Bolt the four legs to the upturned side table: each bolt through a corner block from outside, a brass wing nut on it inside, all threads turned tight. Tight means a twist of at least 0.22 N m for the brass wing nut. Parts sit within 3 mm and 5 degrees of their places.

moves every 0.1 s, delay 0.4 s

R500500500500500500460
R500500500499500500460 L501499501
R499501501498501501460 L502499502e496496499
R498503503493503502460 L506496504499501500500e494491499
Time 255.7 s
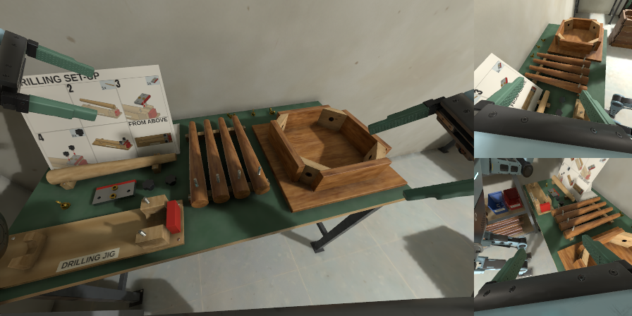C548 R559550294421560511502485599110e645556236 L434540324563562546540524412110e386574267

R497505505487506504470 L510493508498502499500e495485503
R495507508480509507500 L516489512498502498500e497480507
R493510511474512511500 L520488515497502498500e498476509
R493510514471515514500 L520486515498503499500e504478512
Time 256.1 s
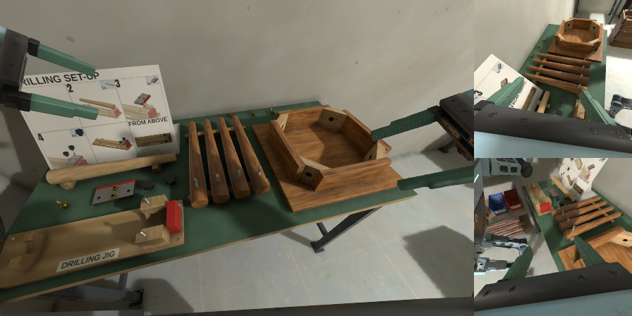C548 R559550294420560510504490599069e645556236 L435539325564563545540523411110e385572267

R493510515470516515500 L518488514498503499500e510483514
R493510516471517517500 L516490512498502498500
R493510517472518519500 L513492510
R493510519473519519500 L510494507499501499500
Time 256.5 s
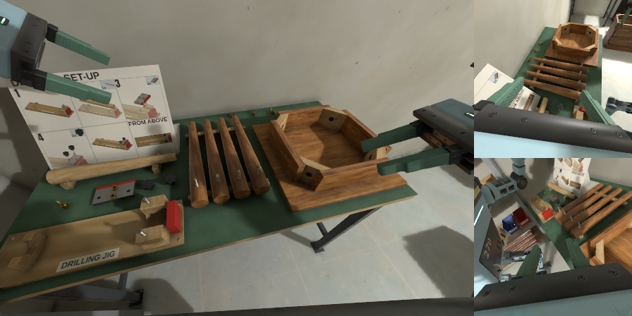C548 R556554299413549504520528594052e644559238 L443534331567563540536519409110e385562271

R493509520474520519500 L507495505
R493509521475520519500 L504497504
R492509521476521519500 L503498503500501499500
R492509522476522518500 L502499501
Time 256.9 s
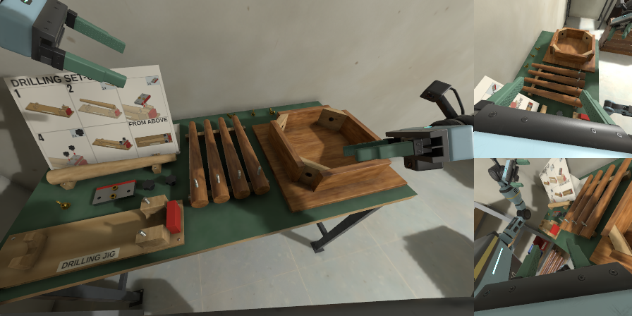C548 R553559307404527512528571565052e643563235 L449530336569563536534516407110e390558276

R492510524476522517500
R493509523478520515500 L499500500501499500500
R493507519482517513500 L499501500
R494507516485515510500 L499501499
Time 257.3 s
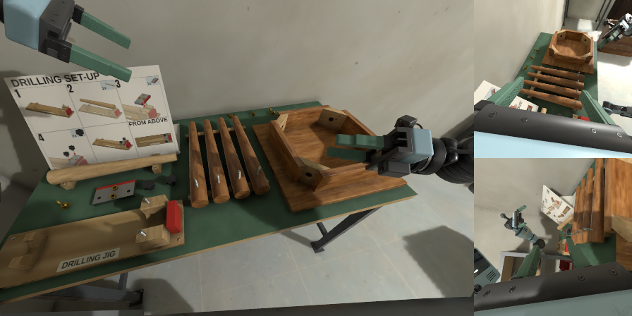C548 R550563316407508536518595525052e643566232 L450530337570562535533515407110e391557277

R494506513488512508500 L499501499
R496504510491509506500 L498501499
R497503509492507505500
R497504508492507504500 L499500499
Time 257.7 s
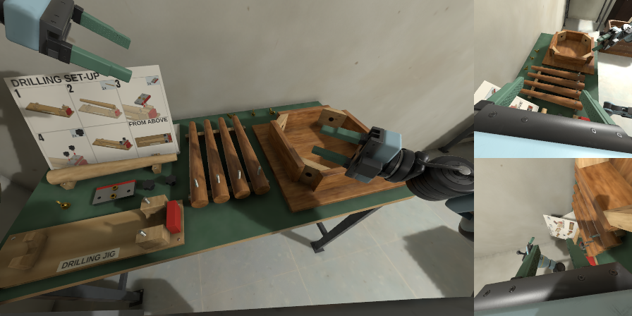C548 R547567325419504558500600494052e643564235 L450530337570562536534516407110e391558277

R495505510490509505500 L499501499
R493507515487512507500e494495521 L497502498501499500500
R491510518484515508500 L496502498
R488513522480518509500 L496503498
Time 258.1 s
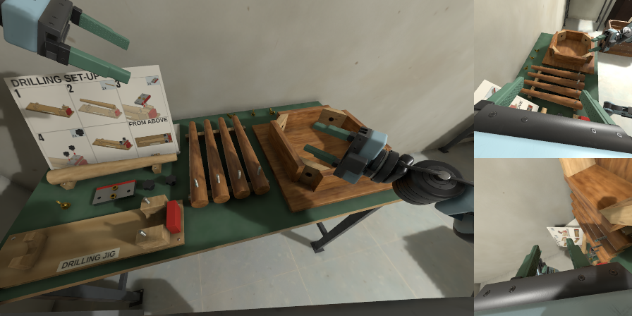C548 R545569329426505567490598481052e643557241 L450530336570562536534516407110e391558276

R484514526476521511500 L496503497501499500500
R481517529473523511500 L495504496
R479518530472524511500 L494504496501499500500
R476519530471524511500 L495503497
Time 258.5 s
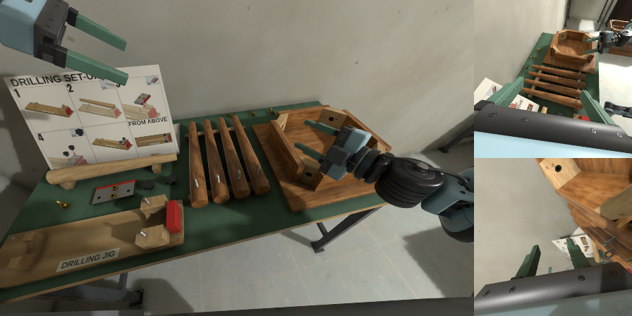C548 R542572337441514580472589463052e639556252 L448531335569562538535517408110e389559275

R474520529471523511500e449501549 L496503497
R472520529471523510500 L497502497501500500500
R471521528471523510500 L498501498
R469522525472522510500
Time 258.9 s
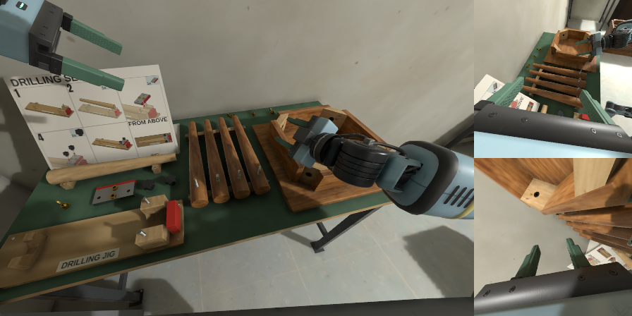C548 R532580350466541585442562447052e622561274 L446532334569561540536518409110e387561273

R469522524473522510500 L501499501499500500500
R471521522475521509500 L503498502
R473520520478519508500 L504498503499501500500
R480515514484514506500 L504498503
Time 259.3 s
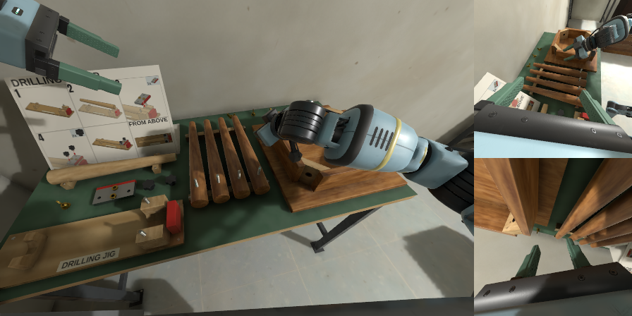C548 R519590362484571568417527452052e597561291 L445533333569561540536519409110e386562272

R488509508491509504500 L503497502
R495505505496505502500
R498502503498502501500
R499501502
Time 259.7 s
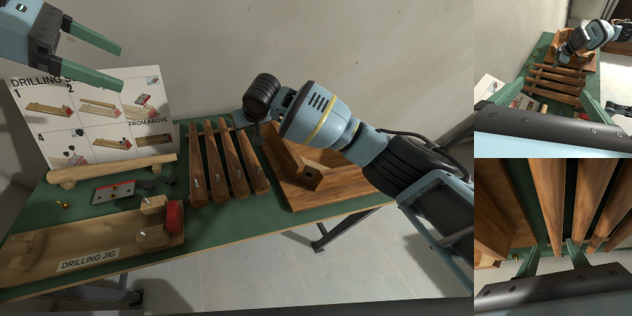C548 R507598369490589545404503471052e573561297 L447532334569561539535518408110e388561273

R499501501500501500500
hold
hold
R501500500
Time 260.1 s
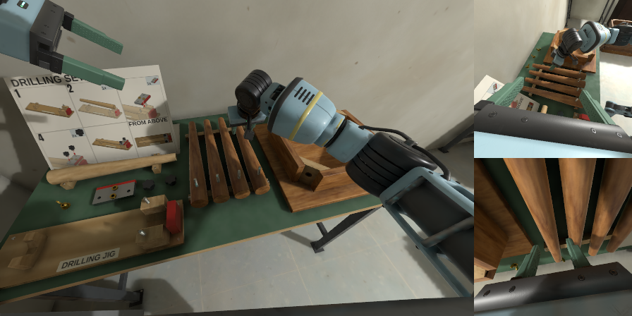C548 R506599371490591541403500476052e569560298 L447532334569561539536518408110e388560274

hold
R501501500
R502505500
R503511501
R503520503
R502525507e498507498
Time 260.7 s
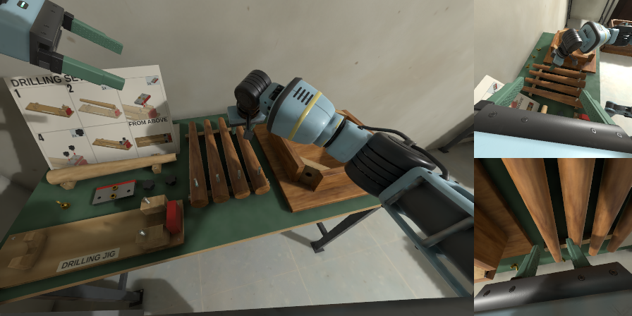C548 R506600371490591541403500477052e568560298 L447532334569561539536518408110e388560274

R500525509
R498520509
R498514506
R499508504
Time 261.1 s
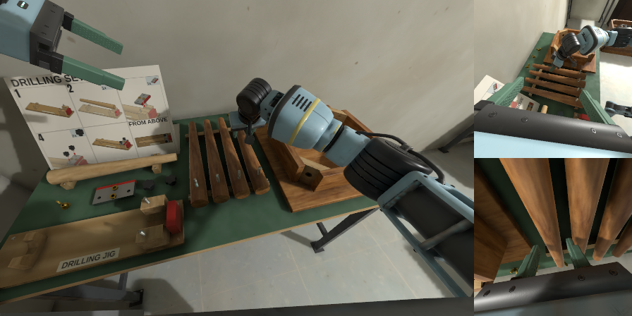C548 R507607372490591541403500477052e568563297 L447532334569561539536518408110e388560274

hold
hold
R500499500500500500480
R500500500
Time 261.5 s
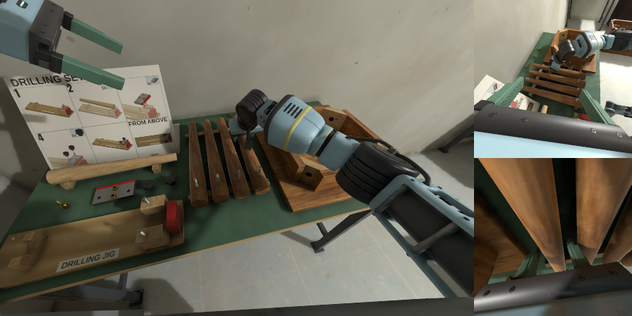C548 R507614375490591541403500477052e565565297 L447532334569561539536518408110e388560274

hold
hold
hold
R501500500500500500495
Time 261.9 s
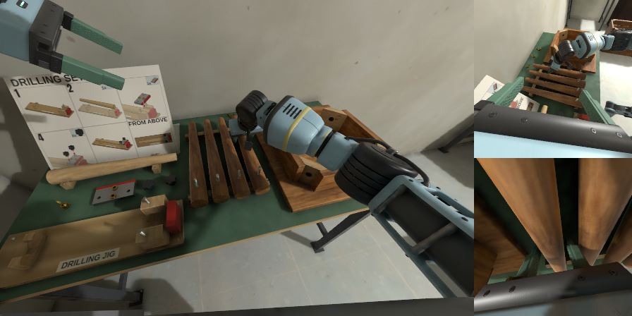C548 R506614375490591541403500477037e565565297 L447532334569561539536518408110e388560274

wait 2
R501495499 L501500500500500500460
R502488497 L501500500500500500460
R502476493 L500500500500500500460
R502467490 L500500500500500500460
R502460486 L500500499500500500460
R504457483e516482503 L500500500500500500466
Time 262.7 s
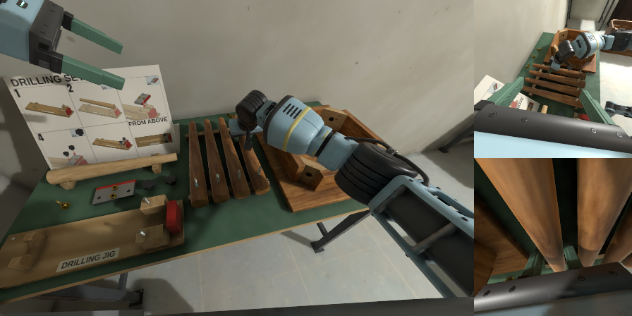C548 R507613375490591541403500477037e566565297 L447532334569561539536518408098e388560274

R505456480e517481502
R506458477e516483501
R506459474e516485500
R506461472e514486500
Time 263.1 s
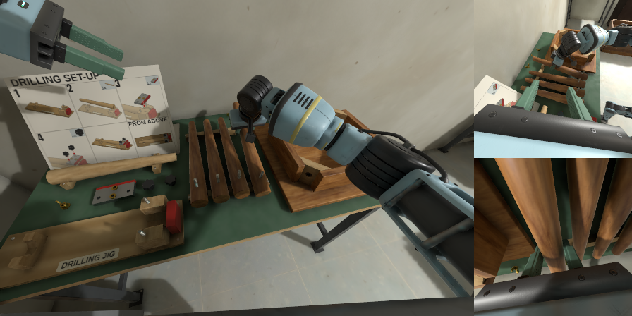C548 R508598370490591541403500477037e572559298 L447532334569561539536518408040e388560274

R507463470e515486499
R508464468
R508465466
R508466465e514480498
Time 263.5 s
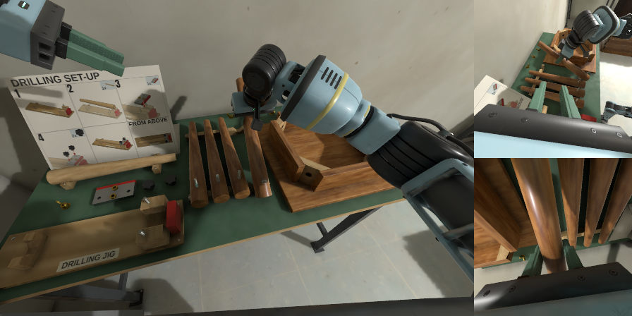C548 R510580359490590541403500477037e579552298 L447532334569561539536518408028e388560274

R507469466e519468496 L499500500501501501500
R507471467e519461494 L498500501502503503500
R504474474500499501500e513466494 L496500505506508506500
R500478483500498501490e507478496 L493501509510513510500
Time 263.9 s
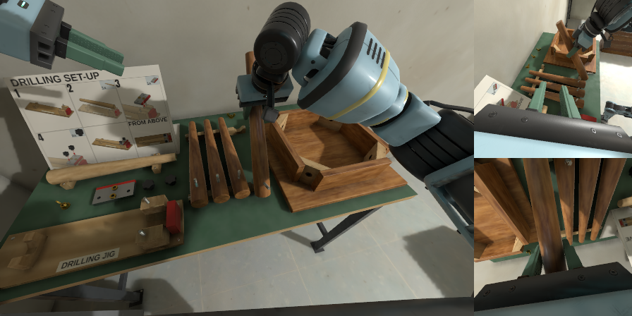C548 R514565345490590541403500477037e585546297 L447532334569561539536518408028e388560274

R496483492501497502500e502488498 L489503513514518515500
R493486499502496503500 L486503515518522518500e498481502
R492487501502496503500 L482505516520525519500e494478499
R491489501502496502500 L478507517521526519500e496483499
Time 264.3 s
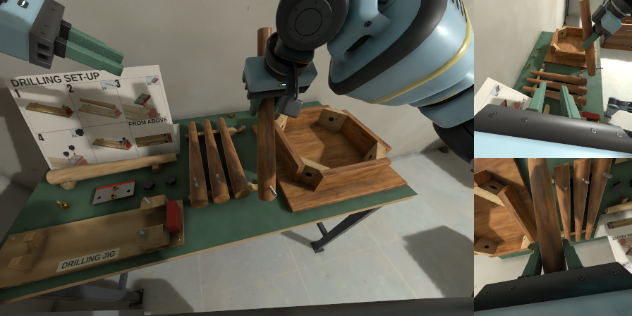C548 R516553333489590542403499476037e592532295 L446532336568563537526526407028e389558275

R491490502503495502500 L475508518521527519500
R492490502503494503500 L474509518521527519500
R492491501503494503500 L473511517521526519500
R493491500503495503500 L471511517520526520500
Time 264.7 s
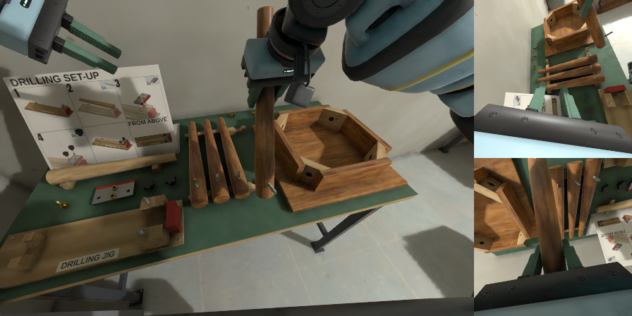C548 R513547332483588544405497470036e591530295 L439534343562572532484552416028e388550276

R493492500502495503500 L468511517519526520500
R495493500502496503500 L467512518518526521500
R496495501502497502500 L466511519518526522500
R497496501501497502500 L466510518517525523500
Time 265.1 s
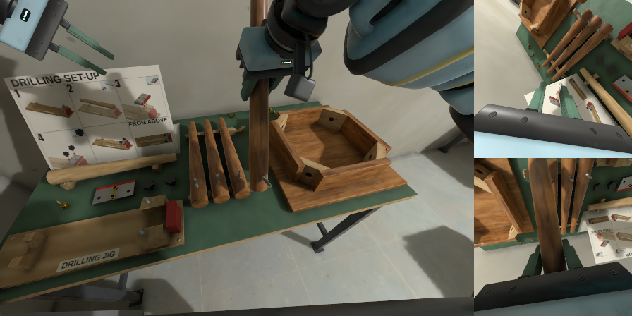C548 R509544333476585547408495462036e591530295 L427538350553578532440562450028e388546276

R499497501500497502500 L469508516515522522500
R500498501500498502500 L473506515513518520500
R500498501 L481503511510513515500
R500499501 L488501507506508509500
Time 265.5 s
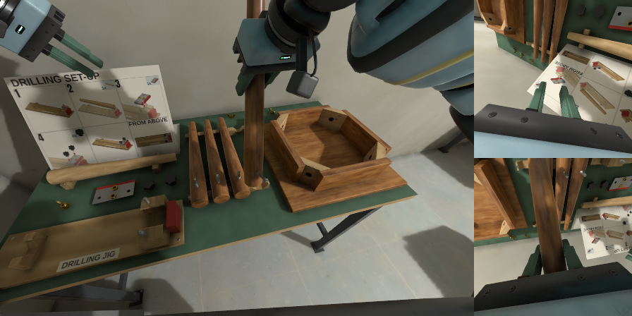C548 R507541333470582548410492457036e591531295 L413543359541584535411545495028e388541277

R500499500500500500500 L494501503503504505500
hold
L500500500
hold
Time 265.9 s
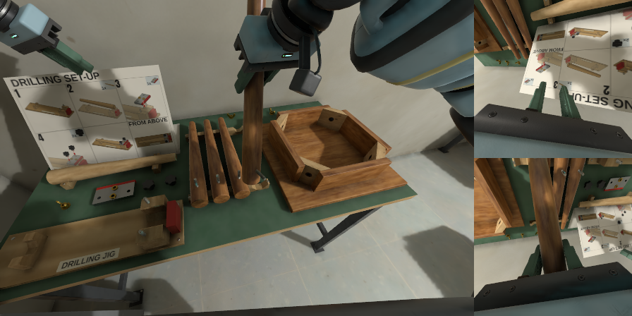C548 R507541334467581547412490454036e592532295 L402545364528587541405519524028e388539276

L500499499
R500493499e495506502 L501493499e503498501
R500483499e488508504 L501484499e509494504
R500476499501500501500e485504504 L501478500501500500500e513489506
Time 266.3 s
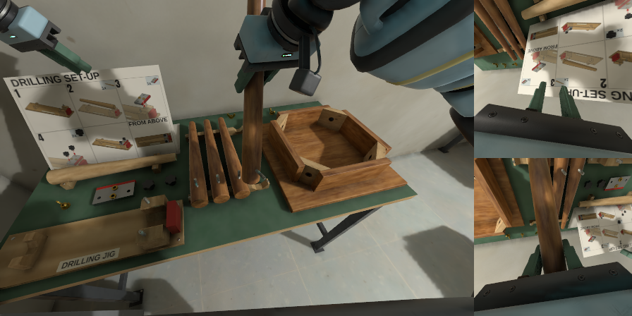C548 R507541334467581548412490454036e592532295 L401546365526587542405516526028e388539276

R500475499e486500502 L500477500e513485505
R500480500500500500500e487498501 L500481500e511483504
R500487501e488500500 L501489500499500500500e510488503
R500496501499500500500e490507501 Le508497504
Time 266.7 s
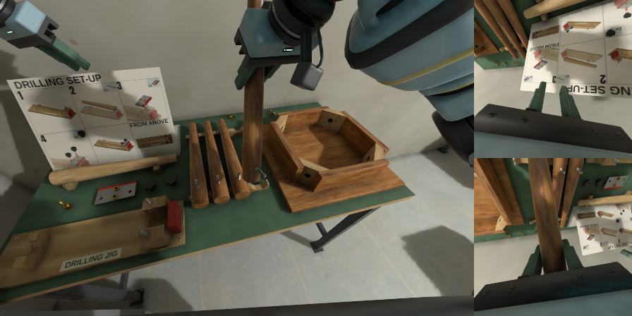C548 R507539335466581548412490454036e588538297 L402543366526586543405516526028e391540279

Re494508501 L500502501
hold
hold
hold
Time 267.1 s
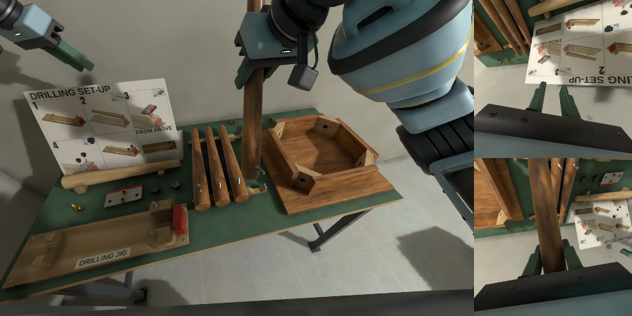C548 R507541337466581548412490454036e583547299 L402546368527586543405516526028e395543283

hold
B501498501
B502494502
B502490503
